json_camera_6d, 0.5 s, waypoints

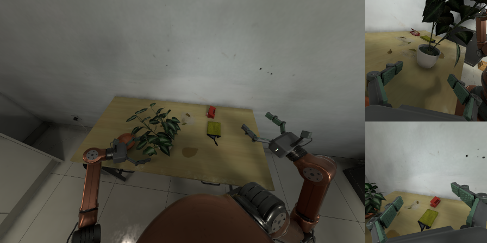R 342 -9 577, -44 -67 60, 90 -37 24, 138. L -209 163 734, 87 -3 48, 34 75 -57, 131. Camera 743, 0 -60 -80
{"right": {"position": [0.342, -0.009, 0.577], "rotation": [-0.062, -0.639, -0.766, 0.896, -0.374, 0.240], "gripper": 0.138}, "left": {"position": [-0.209, 0.163, 0.734], "rotation": [0.342, -0.663, -0.665, 0.344, 0.747, -0.568], "gripper": 0.131}}

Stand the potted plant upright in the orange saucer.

{"right": {"position": [0.342, -0.009, 0.577], "rotation": [-0.061, -0.639, -0.767, 0.896, -0.374, 0.240], "gripper": 0.138}, "left": {"position": [-0.129, 0.147, 0.765], "rotation": [0.341, -0.666, -0.663, 0.348, 0.745, -0.569], "gripper": 0.115}}
